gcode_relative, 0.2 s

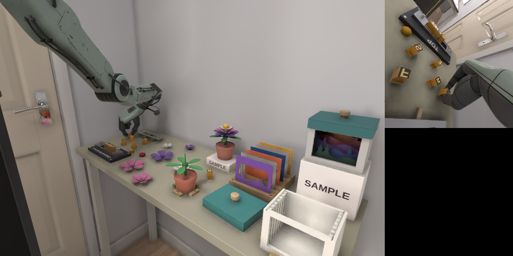R 209 602 32, -14 38 -92, -95 -33 0, 5, tips 19 38 148, 21 71 150, 8 52 89, -13 49 79. Base. Camera 347 -583 419, 16 94 -30, 98 -17 -1

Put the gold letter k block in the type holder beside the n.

G91 G1 X0.0 Y-0.5 Z8.7 A0.0 B0.0 C0.0 S0.0
M100 (thumb) 1.0 7.4 -2.5
M100 (index) 1.1 -5.2 -1.5
M100 (middle) 0.0 -0.5 -1.5
M100 (ring) 0.0 0.0 -1.5
